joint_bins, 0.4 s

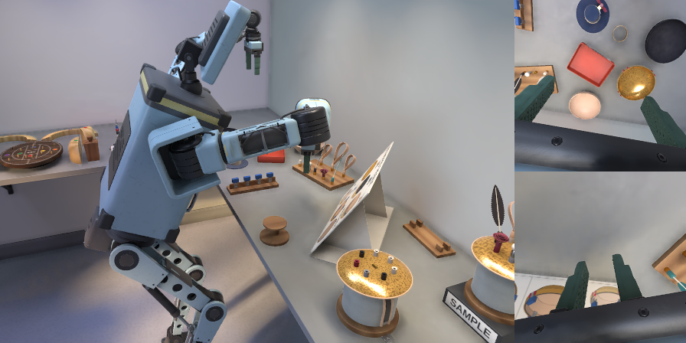R joints 131 16 -107 90 105 -78 95, 512 -45 151, 0 -1 -100, 42 91 -1, 32. L joints 168 59 -112 82 113 -115 24, 455 438 421, 0 0 -100, 0 100 0, 110. Torso joints 409. Base. Camera -76 -1234 774, 28 85 -44, 95 -31 1

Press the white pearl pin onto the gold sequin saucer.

128 128 128 127 128 128 128 74 128 128 128 128 128 128 128 255 128 148 179 125
